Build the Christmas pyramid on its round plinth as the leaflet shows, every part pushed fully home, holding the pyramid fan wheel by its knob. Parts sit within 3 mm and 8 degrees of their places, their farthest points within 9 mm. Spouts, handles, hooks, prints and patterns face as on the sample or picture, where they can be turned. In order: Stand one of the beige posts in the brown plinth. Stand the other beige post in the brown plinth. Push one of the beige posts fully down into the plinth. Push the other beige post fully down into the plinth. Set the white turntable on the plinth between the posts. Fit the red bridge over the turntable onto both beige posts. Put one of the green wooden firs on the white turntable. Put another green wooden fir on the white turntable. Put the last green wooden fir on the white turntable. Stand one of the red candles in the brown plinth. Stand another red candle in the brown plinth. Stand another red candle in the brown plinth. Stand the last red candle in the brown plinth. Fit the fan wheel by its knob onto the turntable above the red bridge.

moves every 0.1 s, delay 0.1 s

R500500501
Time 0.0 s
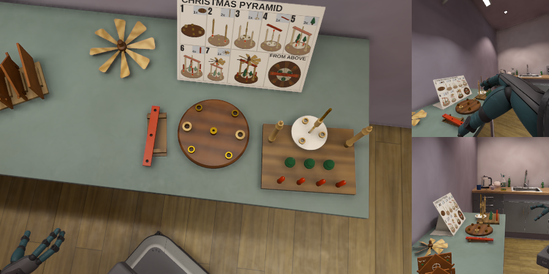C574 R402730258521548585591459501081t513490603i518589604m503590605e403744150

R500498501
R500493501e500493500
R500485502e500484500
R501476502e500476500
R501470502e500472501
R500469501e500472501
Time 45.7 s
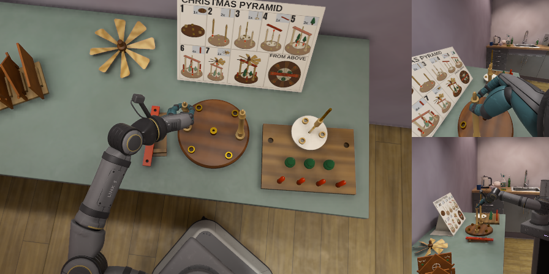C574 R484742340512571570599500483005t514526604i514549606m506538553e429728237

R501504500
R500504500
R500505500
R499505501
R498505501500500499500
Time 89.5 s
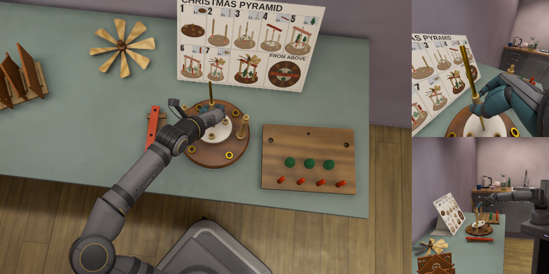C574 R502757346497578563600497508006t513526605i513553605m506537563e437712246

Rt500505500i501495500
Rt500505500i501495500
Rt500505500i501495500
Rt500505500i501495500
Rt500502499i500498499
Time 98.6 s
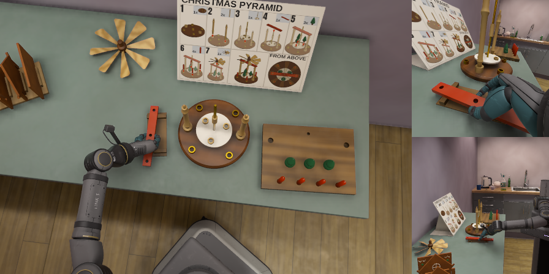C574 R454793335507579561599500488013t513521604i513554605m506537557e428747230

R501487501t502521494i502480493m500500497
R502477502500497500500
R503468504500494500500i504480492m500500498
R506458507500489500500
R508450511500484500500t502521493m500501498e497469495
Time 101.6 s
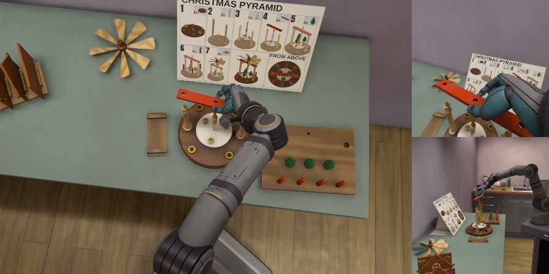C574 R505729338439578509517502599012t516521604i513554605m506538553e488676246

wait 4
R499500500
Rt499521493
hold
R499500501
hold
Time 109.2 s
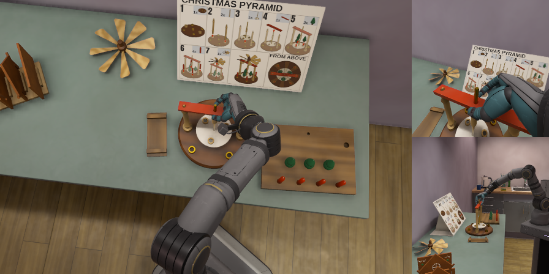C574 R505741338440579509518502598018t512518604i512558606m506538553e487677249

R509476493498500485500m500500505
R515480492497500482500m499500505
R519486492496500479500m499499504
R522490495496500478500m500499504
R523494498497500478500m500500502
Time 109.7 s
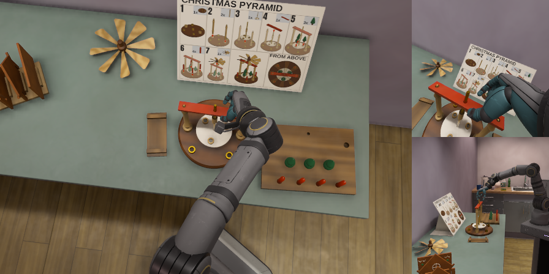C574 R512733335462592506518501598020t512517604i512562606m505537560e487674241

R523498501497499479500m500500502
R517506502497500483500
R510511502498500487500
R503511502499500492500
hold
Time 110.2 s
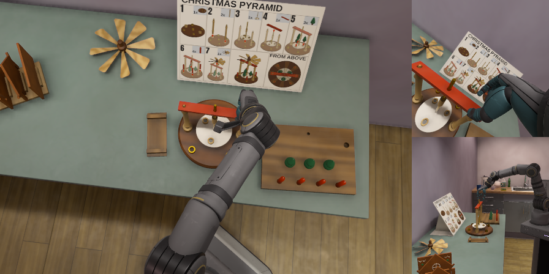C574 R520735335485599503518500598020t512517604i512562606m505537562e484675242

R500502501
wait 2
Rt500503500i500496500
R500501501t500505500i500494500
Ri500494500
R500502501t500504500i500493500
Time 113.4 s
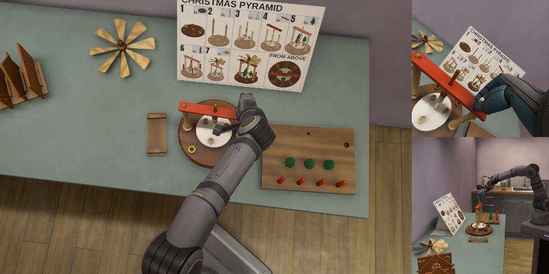C574 R520741336486599503518500598001t513530605i513551606m505537563e483676244

R499493499499500500500t500484499i500508499
R503486498500500501500t500477498i500513498
R508480497500501502500t500484499i500515499
R520486493502504504500t500492500
R533499487503508507500t500499500
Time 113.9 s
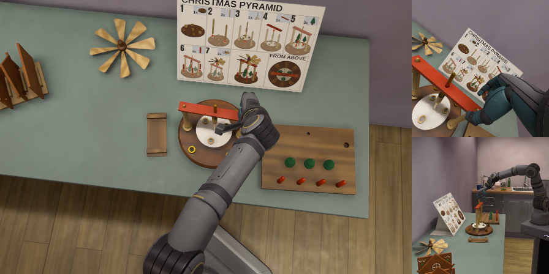C574 R524736334483599504521499598031t513509604i513567605m505537563e485675243

R545514482505512510500
R551524479506514512500t500501500
R554529478506515513500
R554531478506515513500
R555531478506514512500
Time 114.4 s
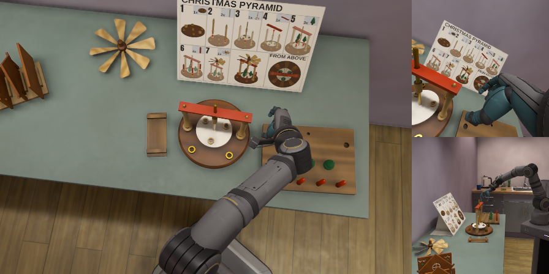C574 R543745326469594516539497592030t513510604i513568605m505537563e493676248

R555531477506513512500
R555531477506512511500
R554531477505512510500
R554531478505511509500
R554531478504510508500
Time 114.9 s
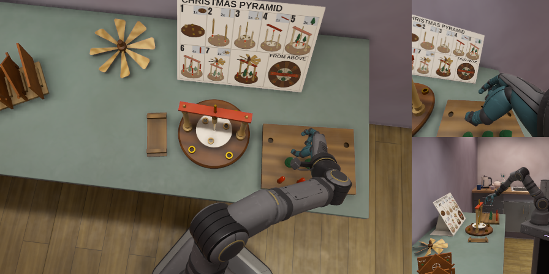C574 R567758317458586530555498584030t513510604i513568605m505537563e507685259

R554531478504508507500
R553530478503507506500
R549529479503506505500e543536506
R545527481502505504500
R537527486502504503500
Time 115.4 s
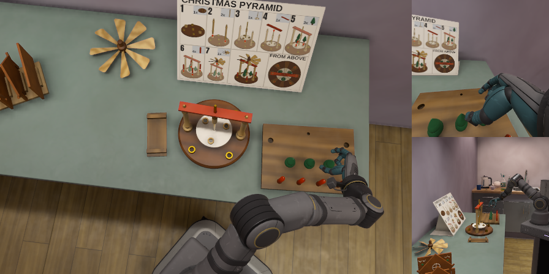C574 R589771308454580538563500578030t513510604i513568605m505537563e526700263

R528526490501503502500
R517525496
R507521501
R500515503500501500500
R498508503
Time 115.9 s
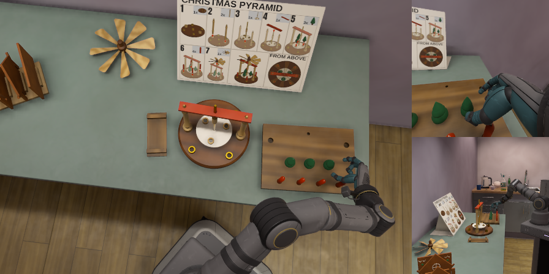C574 R597781306453579540565501576030t513510604i513568605m505537563e534709262

hold
hold
R499499500
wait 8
R493509507t500505500i500495500
R488518512
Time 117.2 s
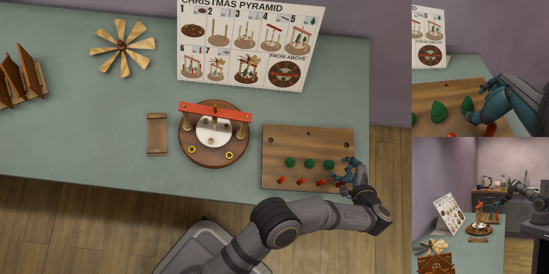C574 R597782307453579540566501575029t513510604i513567605m505537563e534710263

R488518513t500505500i500495500
R492511508t500504500i500496500
Rt500504500i500496500
R498501501t500504500i500496500
Rt500504500i500496500
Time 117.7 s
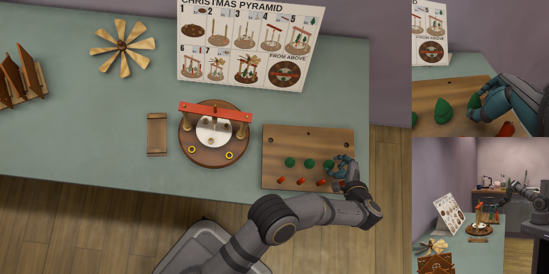C574 R594787310453579540566501575020t513517604i513561605m505537563e533711264

Rt500504500i500496500
Rt500504500i500496500
Rt500504500i500496500
Rt500504500i500496500
Rt500501500i500499500
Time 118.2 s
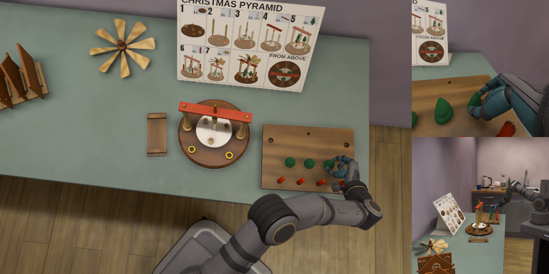C574 R594787310453579540566501576013t513521605i513556606m505537563e533711264

Rt500505499i501495499m500500498
Rt500509497i501491497m500500497
Rt500510497i501490497
Rt501511497i501488497m500500497
R499495500t502514496i502487496m500500497
R499488500i502486496
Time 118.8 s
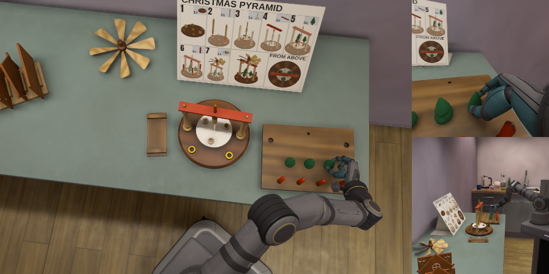C574 R594787310453579540566501576011t513522604i513555605m505537559e533711264

R498479501t502516496i503485495m500500497
R496472501
R491464502
R484458503m500500498e478473499
R473456504501499500500
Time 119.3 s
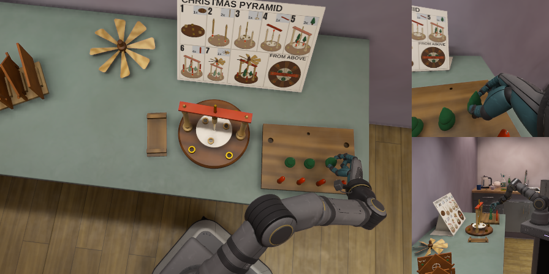C574 R592777310453579540566501575010t513523604i514555605m505537556e529703263

R464458505
R455467506i501484495m500501498
R451478507
R451488508
R456494507
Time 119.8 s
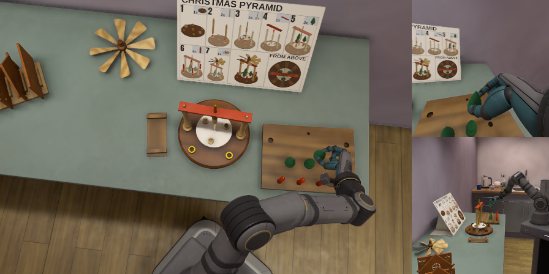C574 R576762312453578541565500576011t513523604i513555605m505538553e513688260

R463498506
R470500504
R480501503
hold
hold
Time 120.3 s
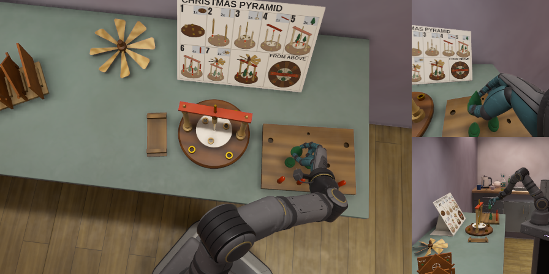C574 R562762314453578541565500576011t513523604i513555605m505538553e506683256

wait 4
R500500501
hold
hold
hold
B501501500
B507505500
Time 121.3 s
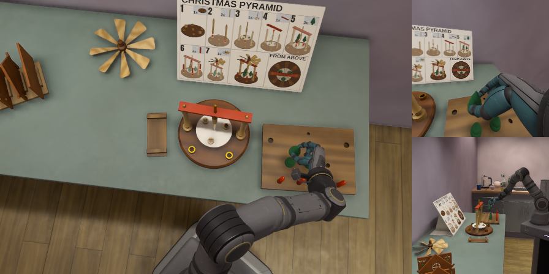C574 R562762315453578540565500576011t513523604i513555605m505538553e506683256

B516513500
B523518500
B520516500
hold
hold
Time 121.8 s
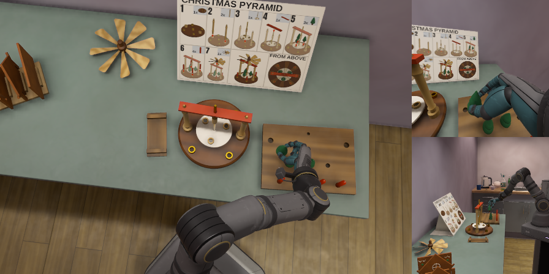C574 R550762315453579540565500576011t513523604i513555605m505538553e496683257

hold
Rt500516495
hold
hold
hold
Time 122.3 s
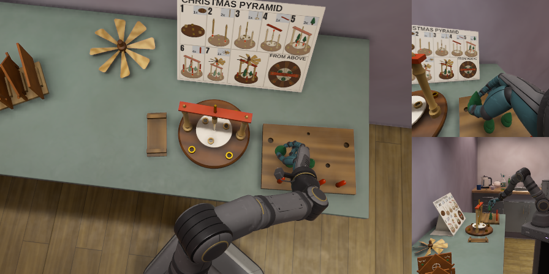C574 R552762315453578540565500576011t512523604i513555605m505538553e496683257

R490500502
R479501503
R466502506
R458503507
R448505508500499500500
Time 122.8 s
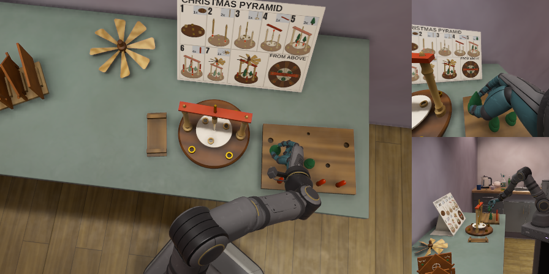C574 R545762316453578541565500576011t512523604i513555605m505538553e492680253

R442506509
R438508509
R438510510
R442513512
R449515514
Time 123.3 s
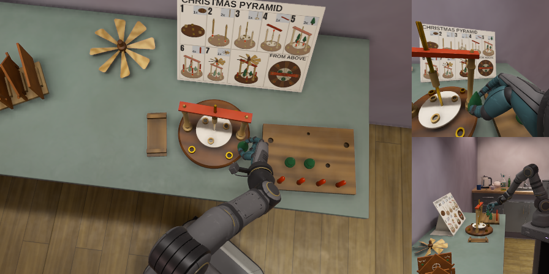C574 R520766320453578541565499576011t512523604i513555605m505538553e485675244

R458514516
R467513517
R475510516500499500500
R481507514
R489504510t503515496
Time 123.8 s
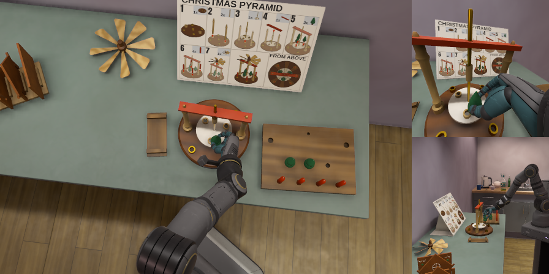C574 R503772327452578540564500577011t512523604i513555605m505538553e480676248

hold
hold
hold
hold
hold
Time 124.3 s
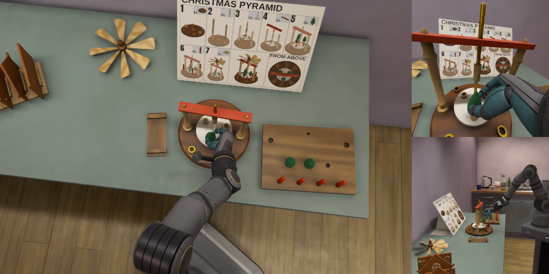C574 R502772328452578540564500577011t513523604i513555605m505538553e479677249

Rt501516495
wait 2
R499501500
R500502499501500499500
R500504499502500498500
R500504500
R499504500
R499504501
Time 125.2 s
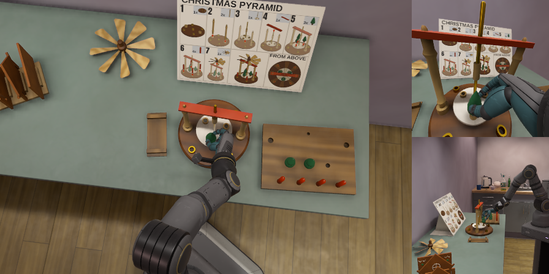C574 R502773328454578541564497577011t513523604i513555605m505538553e478678250

R500504500
R500504501
R500504500t500516495
R499504501
R499504500
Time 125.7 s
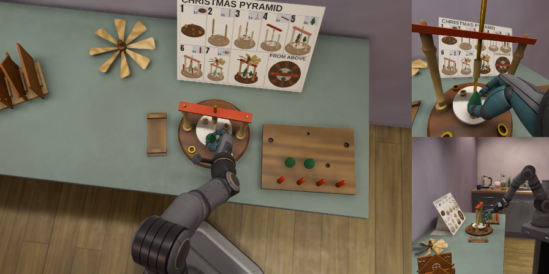C574 R502775328454578541564497577011t513523604i513555605m505538553e478679252

R499504501
R500505500
R500505501
R500504501
hold
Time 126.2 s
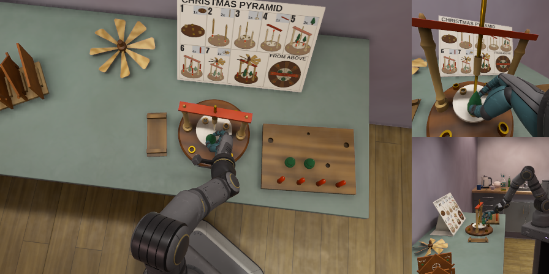C574 R502777328454578541564497577011t513523604i513555605m505538553e477680254

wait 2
Rt499512497i502488496
R499501501t500504499i501496499
Rt500499500i500501500
R499500501t500499500i500501500
Rt500499500i500502500
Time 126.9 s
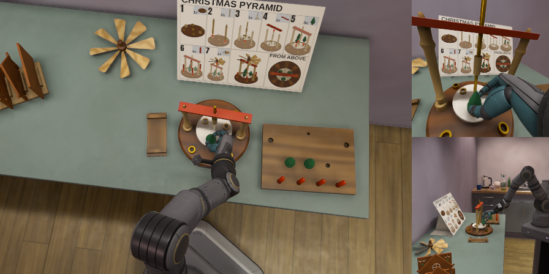C574 R502777328454578541564497577014t513521604i513556605m505538553e477680254

R500499499t500498500i500502500
R504498491t500495500i500506500m500500501
R507497484t500494500i500506500m500499505
R504497484t499496500m500498506
R498499489m500499506
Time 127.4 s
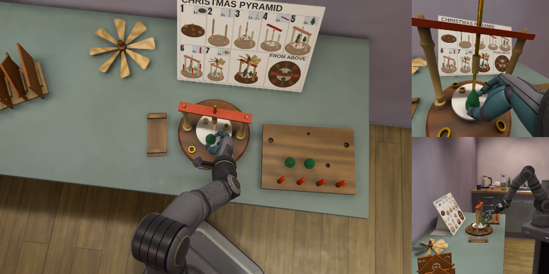C574 R504776325454578541564497577021t513516604i513562605m505537556e478678251

R489500495m500500505
R484500499
R481500501
R480500504m500500501
R481500507
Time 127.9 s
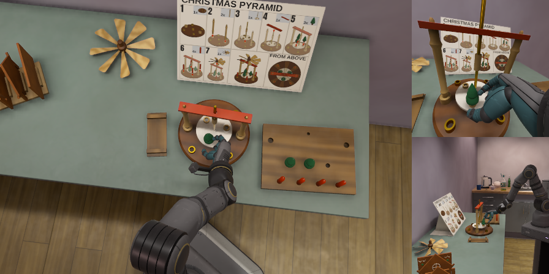C574 R499776323454578541564497577022t513515604i513564605m505536562e477677249

R482500509
R486500510
R489500509
hold
hold
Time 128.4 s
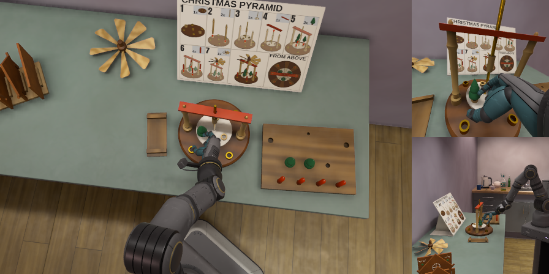C574 R492776326454578541564497577022t513515604i513564605m505536562e474677249

hold
hold
R504498497t500495500i500505500
R509496492
R517492485
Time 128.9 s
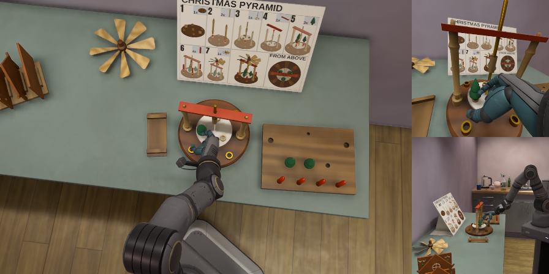C574 R494775325454578541564497577028t512512604i513567605m505536562e475677248

R524490480
R534488479500501500500
R544487479
R554489484499503500500
R561491487499504500500
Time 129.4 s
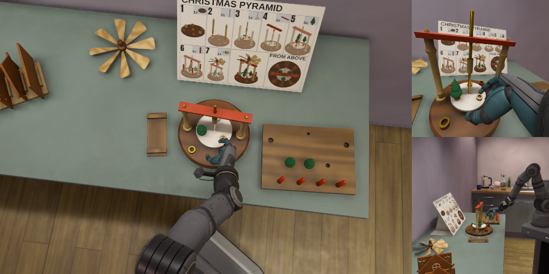C574 R509771317454578542565497576029t512511604i513568605m505536562e482674243

R565495490498505500500
R565499490498506499500
R565502490498509499500
R565503489498511499500
R565503489497513499500
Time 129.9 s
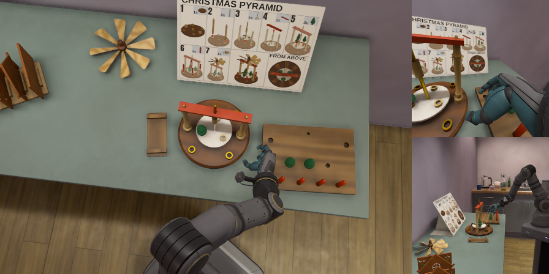C574 R540770312460580545574499567029t512511604i513568605m505536562e488679252

R565504488496514498500
R564505488496517498500
R562506488496518497500
R557507488496519498500
R551508488496518498500
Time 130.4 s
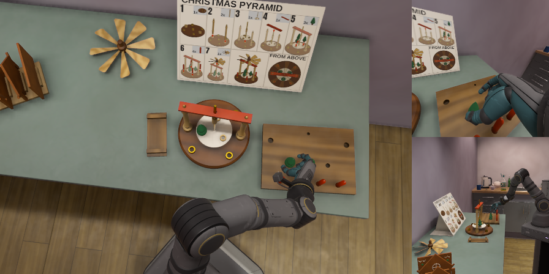C574 R567773307473583548588501547029t512511604i513568605m505536562e496686261

R542512492497516498500
R533516496497513498500
R520518502498509498500
R510517505499506499500
R502511505
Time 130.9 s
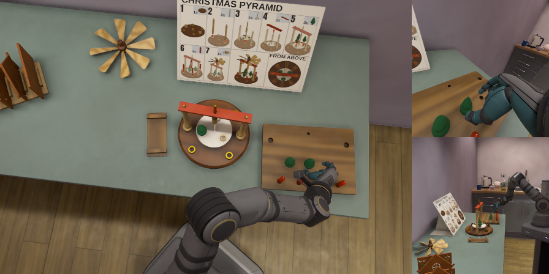C574 R579779306482585549594501534029t512511604i513568605m505536562e501693266

hold
hold
R499500501
R499500501
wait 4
R497510507t500506500i500495500
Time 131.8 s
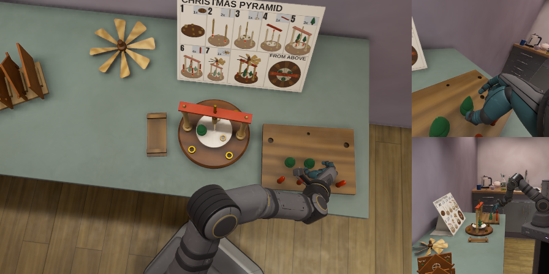C574 R579781307483585549595500532029t512511604i513568605m505536562e501694267

R496520513
R496521513499500499500t500506500i500495500
R498513509t500505500i500495500
Rt500504500i500495500
Rt500504500i500495500
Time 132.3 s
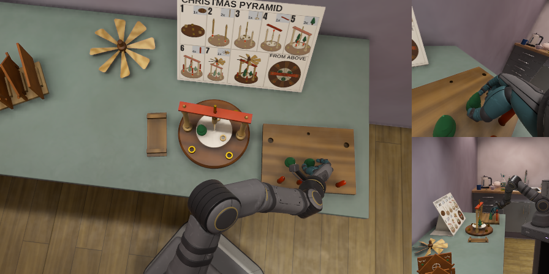C574 R578787311483586548595500532018t513518605i513561605m505536562e502699270

Rt500504500i500495500
Rt500504500i500495500
Rt500504500i500495500
Rt500500499
Rt500504499i500496499
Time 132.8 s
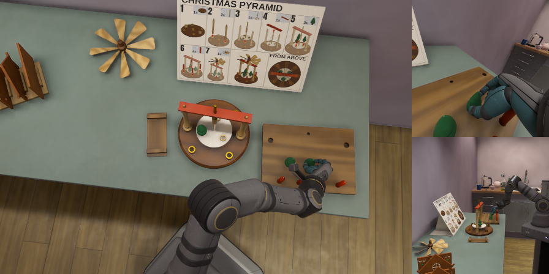C574 R578787311483586548595500532013t513521605i513556606m505536562e502699271

Rt500508498i501492498m500500498
Rt501512497i502490497m500500497
hold
Rt501512498i501489497m500500497
R499499500t501513497i501487496m500500497
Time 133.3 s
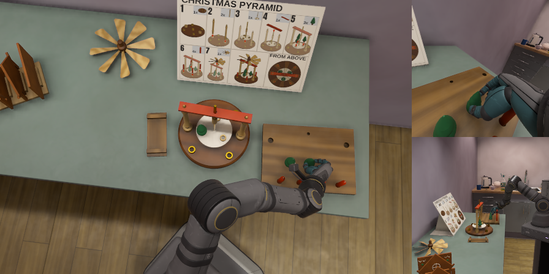C574 R578787311483586548595500532011t513523604i513555605m505536558e502699271

R499494500t502516496i502485495
R499488500t502516495i503484495m500500497
R498479500t502517495
R495471501500499500500i503483494m500500498
R490463501500497500500
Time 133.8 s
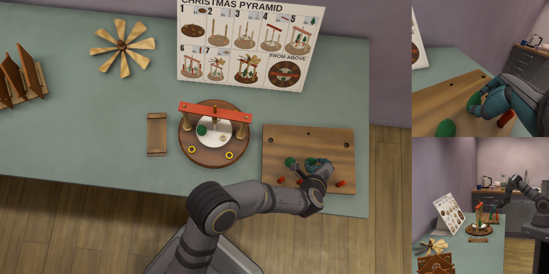C574 R578781311483586548595500533010t513523604i513555605m506536555e500695268

R483457501500495500500m500501498
R471457503500493500500
R460461505501493500500
R449472507500492500500
R442484509500492500500
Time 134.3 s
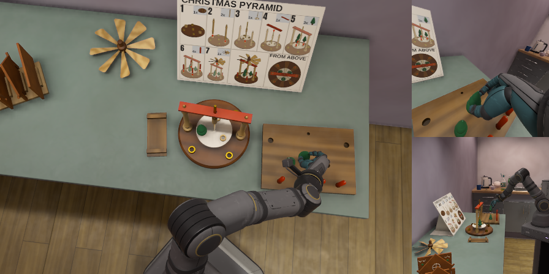C574 R565765312480586547591499541011t513523604i514555605m506537553e491682256

R439496510500492500500
R438504512500492501500
R438508512500493501500
R438510513500493500500
R439509513500494500500
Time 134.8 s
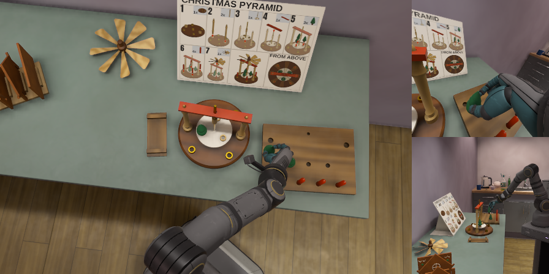C574 R539765317474585545586499551011t513523604i514555605m506537553e483675244

R441509514500494500500
R447508517500495500500
R454508520500496500500
R464509523500497500500
R473510523500498501500
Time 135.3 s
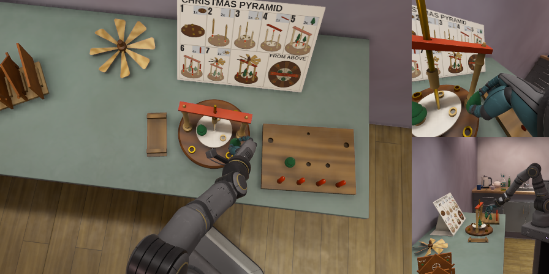C574 R516770325472586543582499557011t513523604i514555605m506537553e475675244

R481509520
R486508516
R492505511500499500500
hold
hold
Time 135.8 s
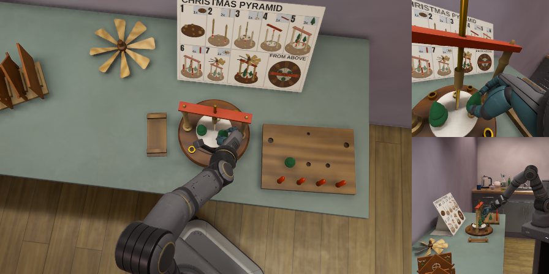C574 R511772330470585543582499558011t513523604i514555605m506537553e471678250

hold
Rt503517495
hold
hold
hold
hold
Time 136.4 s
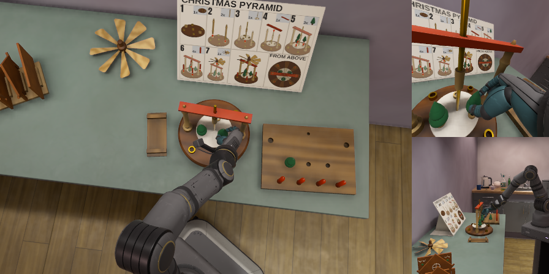C574 R511772330470585543582499558011t514523604i514555605m506537553e471678250

R500500500500500499500
R500502499
R501504499500500498500
R501504500
R500504500
R499504500
